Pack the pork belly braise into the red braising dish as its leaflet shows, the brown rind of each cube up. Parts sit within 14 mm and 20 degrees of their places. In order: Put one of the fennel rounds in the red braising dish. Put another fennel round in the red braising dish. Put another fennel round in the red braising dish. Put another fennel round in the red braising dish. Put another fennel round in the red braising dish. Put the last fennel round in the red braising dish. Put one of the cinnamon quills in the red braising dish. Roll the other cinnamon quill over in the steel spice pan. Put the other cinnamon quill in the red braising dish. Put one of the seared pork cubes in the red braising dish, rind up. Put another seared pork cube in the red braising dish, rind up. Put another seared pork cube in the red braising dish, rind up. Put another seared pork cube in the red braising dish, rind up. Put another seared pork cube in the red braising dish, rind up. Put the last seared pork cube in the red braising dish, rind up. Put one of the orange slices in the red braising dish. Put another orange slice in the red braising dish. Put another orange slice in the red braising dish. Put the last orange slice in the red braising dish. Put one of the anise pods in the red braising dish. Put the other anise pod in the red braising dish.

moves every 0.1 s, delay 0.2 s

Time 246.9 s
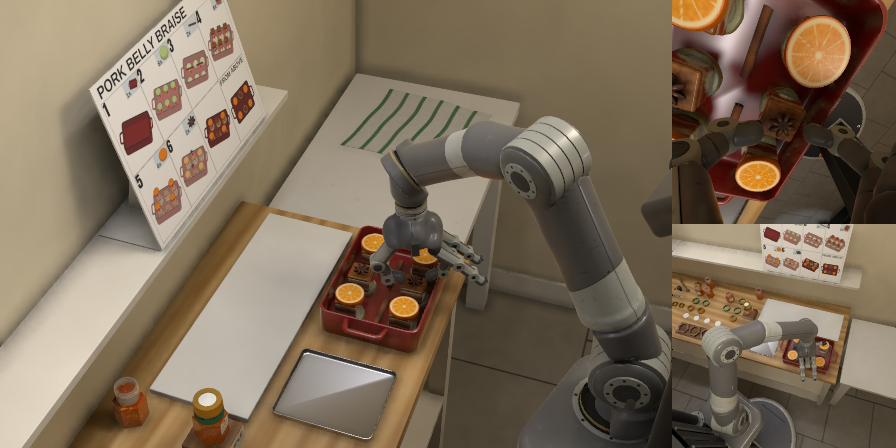C540 R532824596509600501600491504038t500468658i530625657m500530661r470625657e568700525

R496456488499500502500t500479515m500519511
R492457476500500503500m500511504
R488463464500500503500
R485471454499500502500
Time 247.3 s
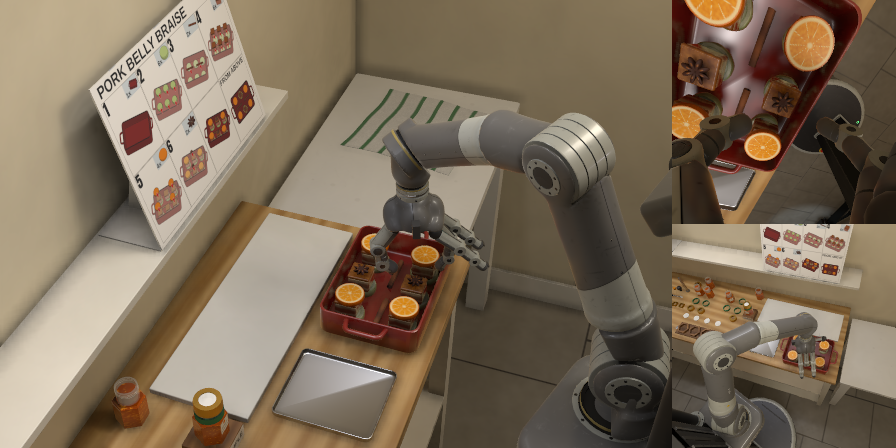C540 R531810594507600501600493504076t500449673i530625657m500549676r470625657e577696521

R483477450499500502500
R484481451499500502500
R486484455
R489488466499500501500
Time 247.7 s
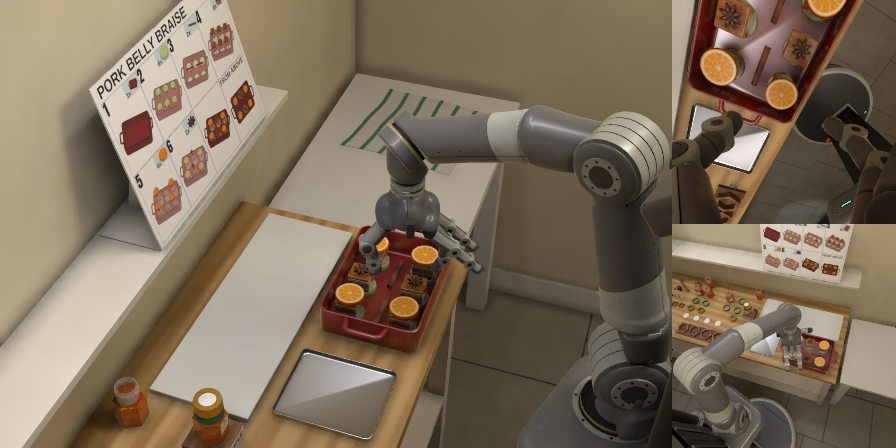C540 R525796575502600501600498504089t500442676i530625657m500555678r470625657e593691514

R492492477
R496496488
hold
hold
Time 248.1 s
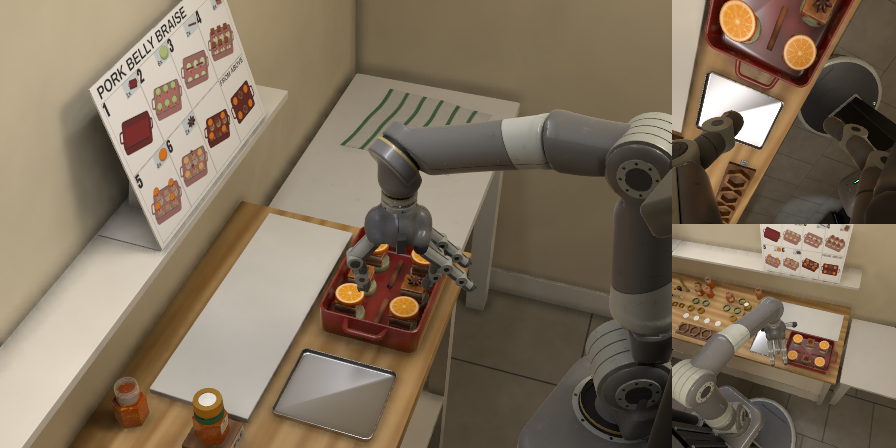C540 R520790560500600501600500503089t500443676i530625657m500555678r470625657e600690512

hold
hold
hold
hold
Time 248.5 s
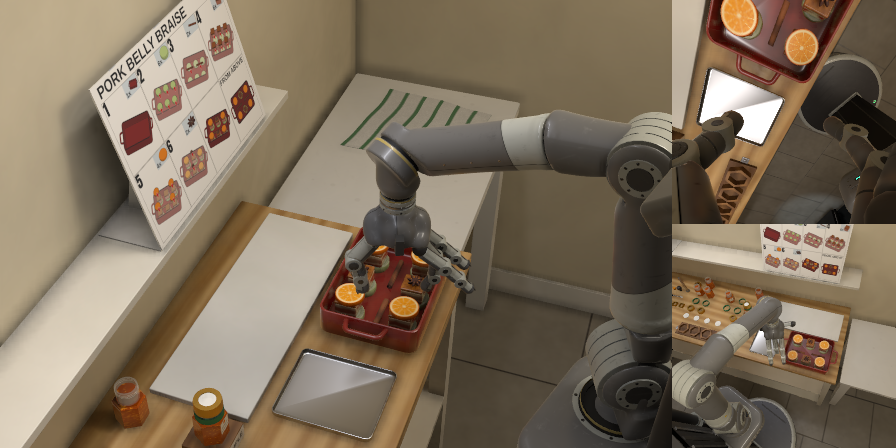C540 R519790559500600500600500503089t500443676i530625657m500555678r470625657e600690512

hold
hold
hold
hold
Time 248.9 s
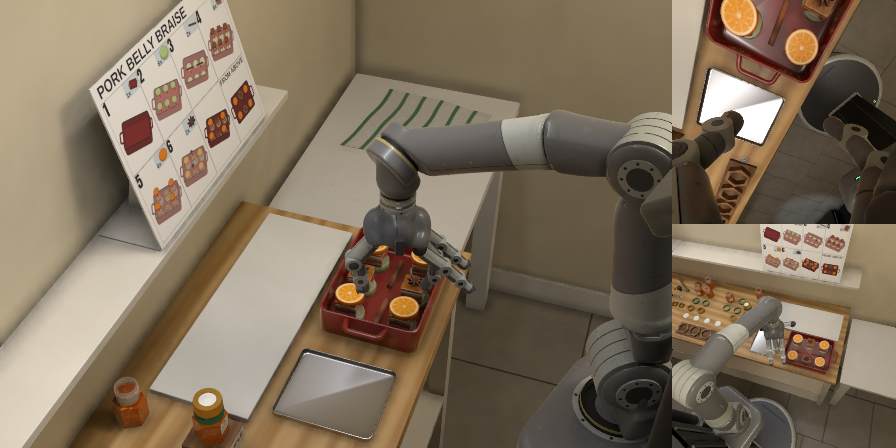C540 R519790559500600500600500503089t500443676i530625657m500555678r470625657e600690512

hold
hold
hold
hold
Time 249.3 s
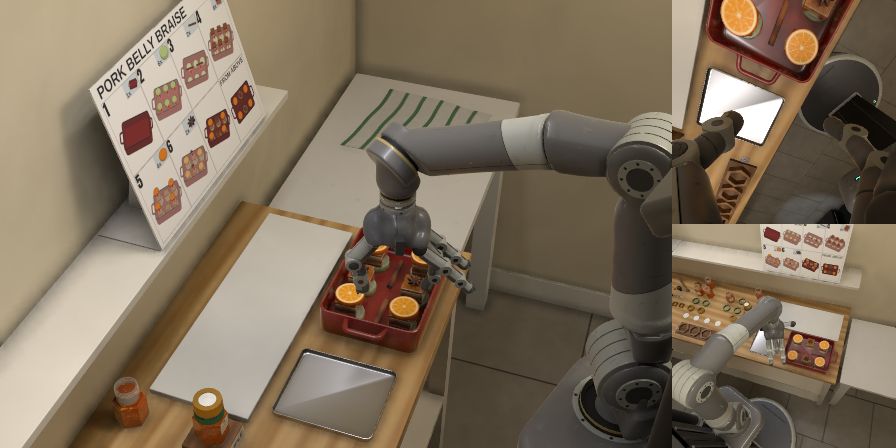C540 R519790559500600500600500503089t500443676i530625657m500555678r470625657e600690512

done
